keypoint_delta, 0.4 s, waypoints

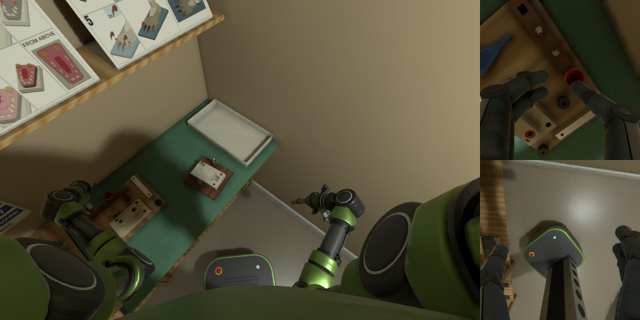R 304 863 255, 3 100 6, 89 0 -46, 126, tips 0 -75 146, 12 74 147, -12 74 147. L -633 839 296, -18 98 11, -12 -14 98, 26, tips 0 22 145, 12 -21 147, -12 -21 146. Base. Camera 970, 0 86 51, 100 0 0

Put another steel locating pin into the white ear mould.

R499500500499499500499499500 L408538486541515464554497456i500500500m500500500 B500500500
